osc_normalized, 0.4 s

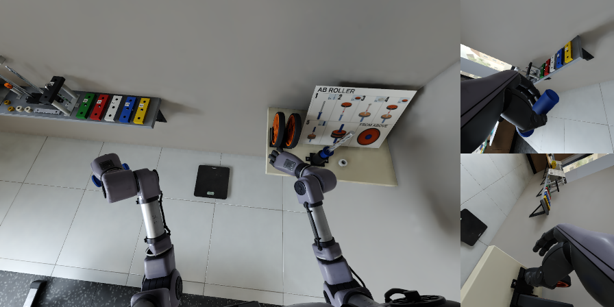R 439 -270 129, 51 -23 -83, 48 87 5, 44, tips 15 17 125, 23 76 126, 5 76 125, -13 77 122, -34 77 110. L 464 369 247, 1 45 -89, -93 -33 -18, 26, tips 15 -27 124, 22 -68 125, 5 -67 125, -12 -43 56, -28 -40 51. Base. Camera 216 -9 879, 37 -6 -93, -17 -99 0

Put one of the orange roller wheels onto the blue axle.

[0.214, -0.042, 0.040, -0.195, -0.345, 0.229, 0.08, 0.000, 0.000, 0.000, 0.000, 0.000, 0.000, 0.000, 0.000, 0.000, 0.000, 0.000, 0.000, 0.000, 0.000, 0.000, 0.000, 0.000, 0.000, 0.000, 0.000, 0.000, 0.77, -0.006, 0.001, 0.005, 0.000, 0.000, 0.000, 0.000, -0.003, 0.006, 0.000, 0.000, 0.000, 0.000, 0.000, 0.000, 0.000, 0.000, 0.000]
